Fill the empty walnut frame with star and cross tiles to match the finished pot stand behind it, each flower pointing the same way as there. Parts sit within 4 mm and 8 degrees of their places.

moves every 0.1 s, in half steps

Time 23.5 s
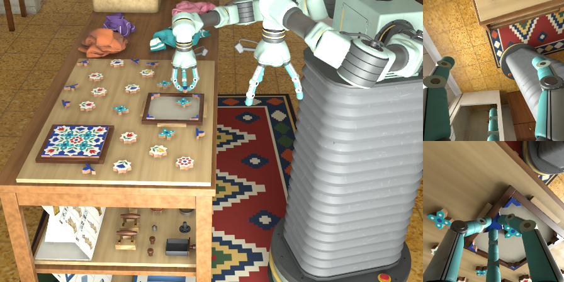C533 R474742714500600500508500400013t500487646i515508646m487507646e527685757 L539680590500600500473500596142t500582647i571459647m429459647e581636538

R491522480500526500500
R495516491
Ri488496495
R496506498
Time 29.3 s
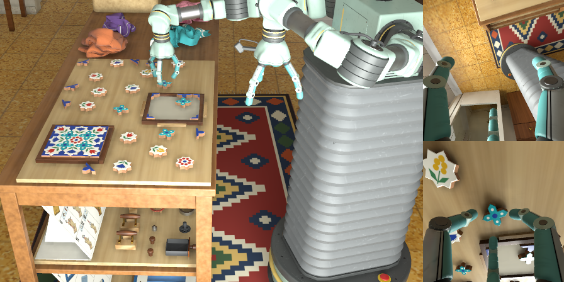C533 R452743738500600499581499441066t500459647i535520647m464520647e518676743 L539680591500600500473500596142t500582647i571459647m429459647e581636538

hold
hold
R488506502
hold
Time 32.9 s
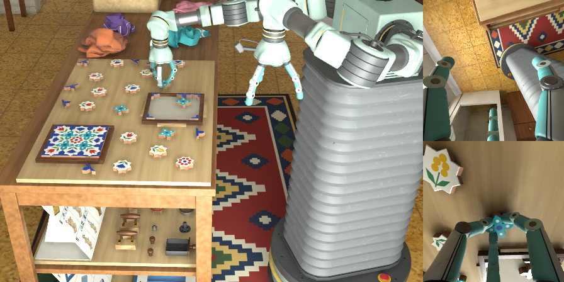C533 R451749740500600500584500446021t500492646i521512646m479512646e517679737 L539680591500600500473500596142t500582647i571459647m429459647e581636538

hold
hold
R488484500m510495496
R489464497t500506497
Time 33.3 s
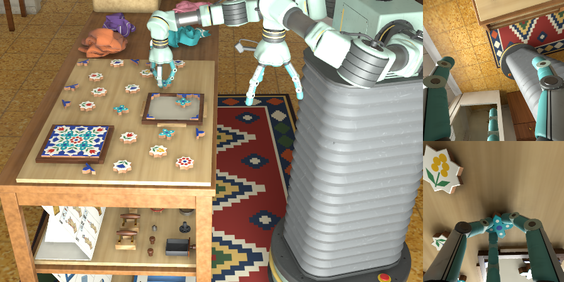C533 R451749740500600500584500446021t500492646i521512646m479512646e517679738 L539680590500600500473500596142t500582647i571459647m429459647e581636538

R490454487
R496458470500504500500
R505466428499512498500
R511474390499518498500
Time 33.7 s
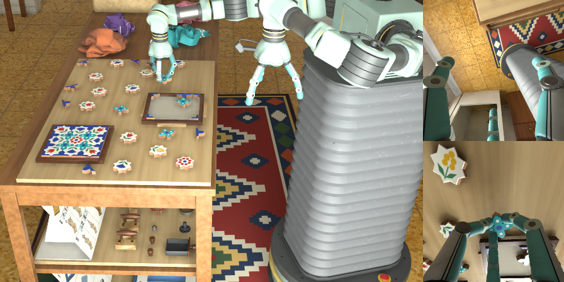C533 R451742736500600500583501444021t500492646i521512646m479512646e518675742 L539679591500600500473500596142t500582647i571459647m429459647e581636538

R515484358499522498500
R516496348499524498500
R515510360500522500500
R511520383500520500500
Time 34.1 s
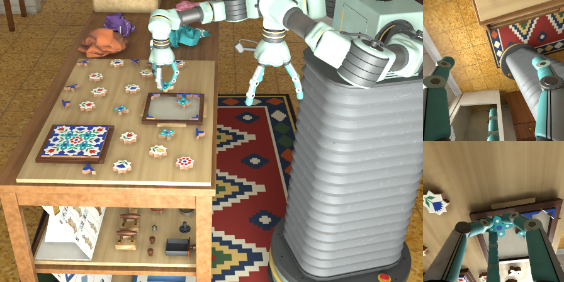C533 R455739713500600500575500434021t500492646i521512646m479512646e517676738 L539680590500600500473500596142t500582647i571459647m429459647e581636538

R506528418
R501528449499508498500
R498522476
hold
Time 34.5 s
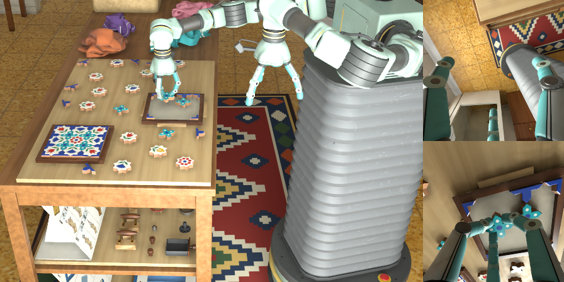C533 R456743702500600500571500429021t500492646i521512646m479512646e516678732 L539680590500600500473500596142t500582647i571459647m429459647e581636538

hold
R495504499498500501500
hold
hold
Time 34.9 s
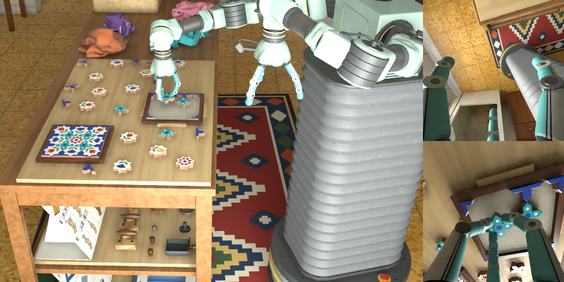C533 R456744702500600500571500429021t500492646i521512646m479512646e516679733 L539680590500600500473500596142t500582647i571459647m429459647e581636538

hold
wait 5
R495508499
R495514499
R495524499
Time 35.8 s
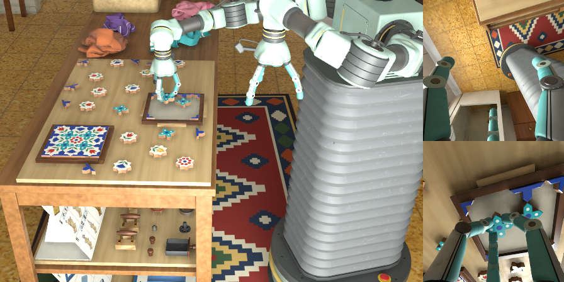C533 R456744702500600499571500429021t500492646i521512646m479512646e516679733 L539680590500600500473500596142t500582647i571459647m429459647e581636538

R495528499
R495526499
R495520499t500505498i490494495m511496496
hold
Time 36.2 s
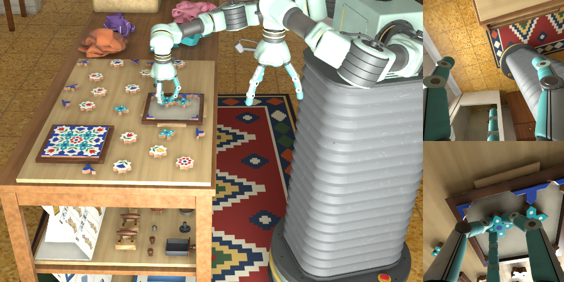C533 R456748702500600499571500429021t500492646i521511646m479512646e516681732 L539680590500600500473500596142t500582647i571459647m429459647e581636538

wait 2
Rt500504498i492497497m508497497
Rt500501499i497499499m503499499
Rt500499500i501500500m499500500
Rt500498500i502501500m498501500
Rt500497500i503502500m497502500
Rt500496500i503502500m496502500
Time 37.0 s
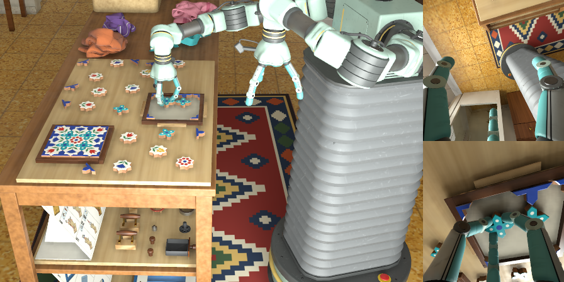C533 R456748702500600499571500429026t500489646i523512646m477513646e516681732 L539680590500600500473500596142t500582647i571459647m429459647e581636538

Rt500481500i510507500m490506500
Rt500480500i510507500m491506500
Rt500485500i505504500m495503500
Ri499500500m501500500
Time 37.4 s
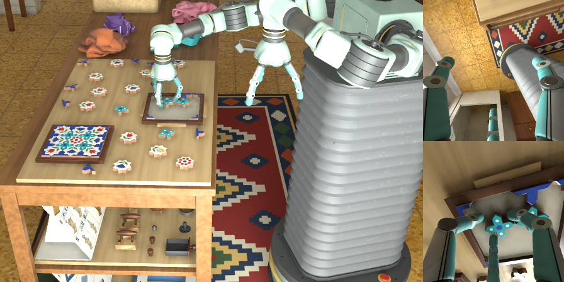C533 R456748702500600499571500429053t500469646i532518646m468518647e516681732 L539680590500600500473500596142t500582647i571459647m429459647e581636538

R495502499t500498500i496498500m503498500
R495484499
R494466497
R496462484502496499500
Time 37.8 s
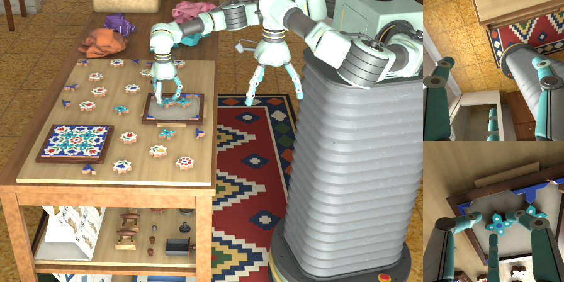C533 R456746702500600499571500429050t500467646i529516646m471517646e516680732 L539680590500600500473500596142t500582647i571459647m429459647e581636538

R497472463502490499500
R499484422500480500500
R501492384500472500500
R502498351500464500500
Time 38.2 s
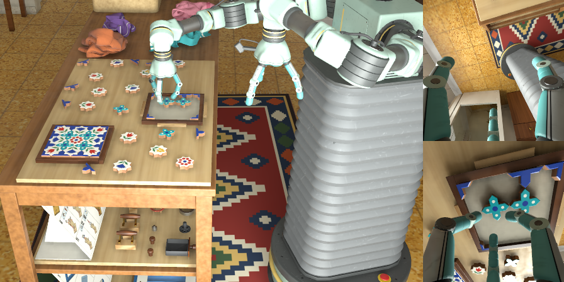C533 R457741692500600500577500436050t500467646i528516646m471517646e515677727 L539679591500600500473500596142t500582647i571459647m429459647e581636538

R504500334500460500500
R502504331501458502500
R501508336501460502500
R497514359499466503500
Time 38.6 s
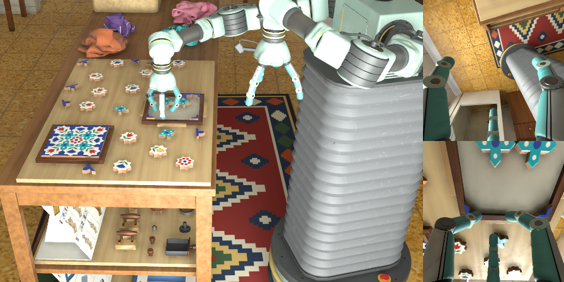C533 R458741669500600500588500452050t500467646i528516646m471517646e514676704 L539680590500600500473500596142t500582647i571459647m429459647e581636538

R495518383499472503500
R493522416499480503500
R492524445
R488518470498494501500
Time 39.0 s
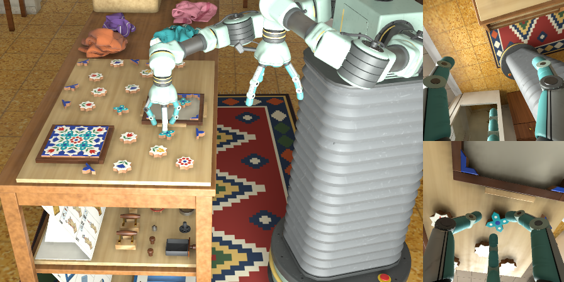C533 R460743650498600500594501467050t500467646i528516646m471517646e518676684 L539680590500600500473500596142t500582647i571459647m429459647e581636538

hold
R484508493500498500500
hold
hold
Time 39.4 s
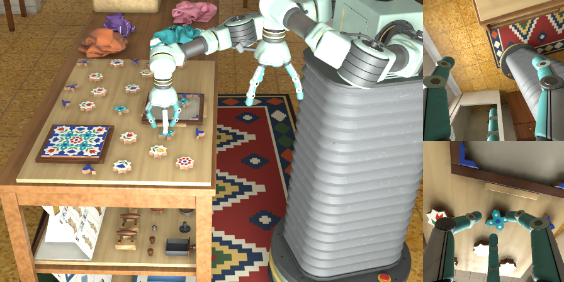C533 R460744649498600499595502468050t500467646i528516646m471517646e519676682 L539680590500600500473500596142t500582647i571459647m429459647e581636538

hold
Rt500495500i504503500m496502500
hold
Rt500496500i504502500
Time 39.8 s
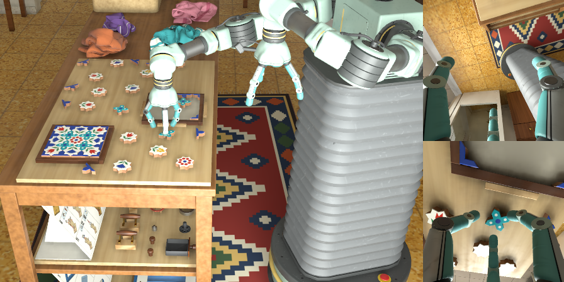C533 R460744649498600499595502468057t500463647i532519646m468518647e519676682 L539680590500600500473500596142t500582647i571459647m429459647e581636538

Rm498501500
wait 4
R484506496
hold
hold
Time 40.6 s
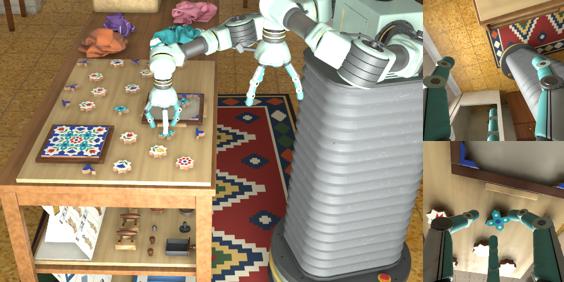C533 R460744649498600499595502468060t500462647i533519646m467519647e520676681 L539680590500600500473500596142t500582647i571459647m429459647e581636538

R484506496
hold
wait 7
R474528535503514498500t500505500i496498500m504498500
R480530514502504499500
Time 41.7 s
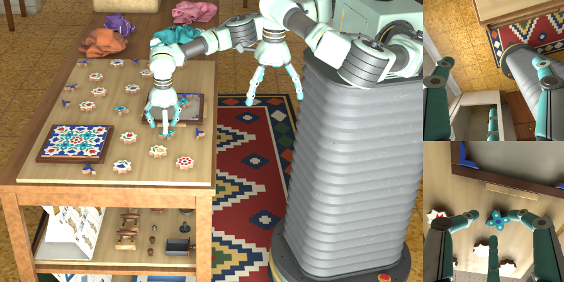C533 R460745649498600500594502467058t500463647i532519646m468518647e520676681 L539680590500600500473500596142t500582647i571459647m429459647e581636538

R487526494499496498500t500505500i496498500m504498500
R492512470t500505500i496498500m504498500
Rt500505500i496498500m504498500
Rt500505500i496498500m504498500
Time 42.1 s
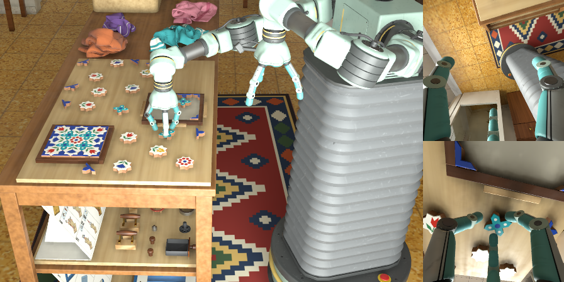C533 R460747650499600499595501468047t500470646i528516646m472516647e520677680 L539680590500600500473500596142t500582647i571459647m429459647e581636538

Rt500505500i496498500m504498500
Rt500505500i496498500m504498500
Rt500505500i496498500m504498500
Rt500505500i496497500m504498500
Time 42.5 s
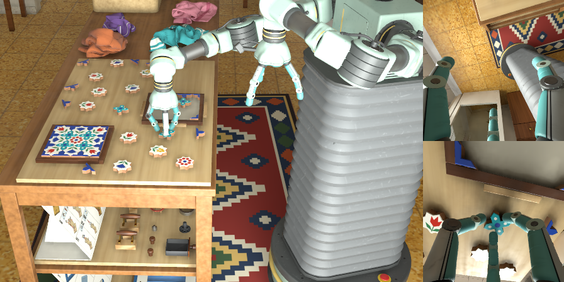C533 R460747649499600499595501469036t500476646i523514646m476514647e520677680 L539680590500600500473500596142t500582647i571459647m429459647e581636538

Rt500505500i496497500m504498500
Rt500505500i496497500m505498500
Rt500505500i496498500m505498500
Rt500505500i496498500m505498500
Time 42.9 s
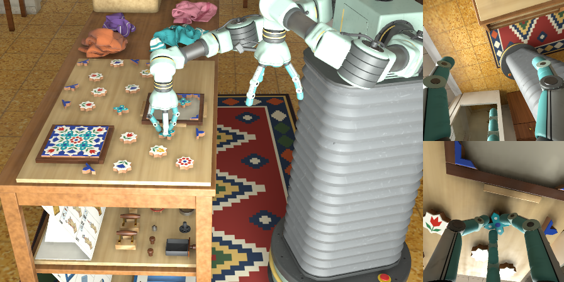C533 R460747649499600499595501469024t500483646i518510647m480511647e520677680 L539680590500600500473500596142t500582647i571459647m429459647e581636538

Rt500505500i496498500m505498500
Rt500505500i498499500m503499499
Rt500505500i500501500m501500499
Rt500505500
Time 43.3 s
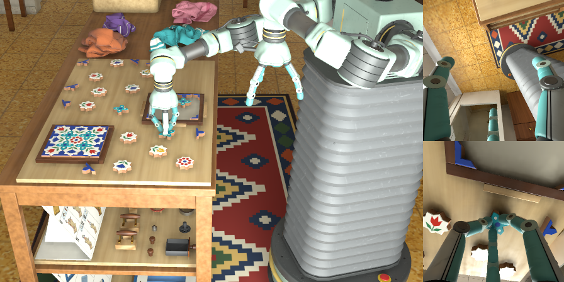C533 R460747649499600499595501469018t500490647i517509647m481509647e520677680 L539680590500600500473500596142t500582647i571459647m429459647e581636538

Rt500505500
Ri499500500
Rt500502498i495497498m506498498
Rt500504497i492495497m509496497
hold
Ri492496496m509496496
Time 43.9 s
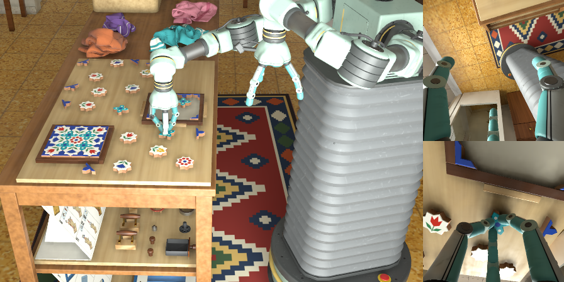C533 R460747649499600499595501469014t500494646i516509647m482509647e520677680 L539680590500600500473500596142t500582647i571459647m429459647e581636538

Rt500505497i490495495m510496495
Rt500504497i491496495
Rt500495500i497499498m504500498
Rt500482501i506504500m495505500
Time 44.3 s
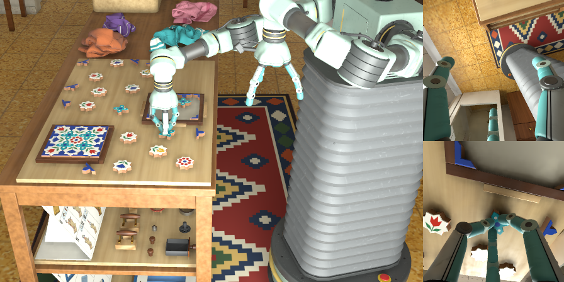C533 R461747649499600499595501469014t500493645i517508646m482508646e520677680 L539680590500600500473500596142t500582647i571459647m429459647e581636538

Rt500476502i511508501m490508501
Rt500481501i512508501m489508501
Ri507505500
Rm497502500
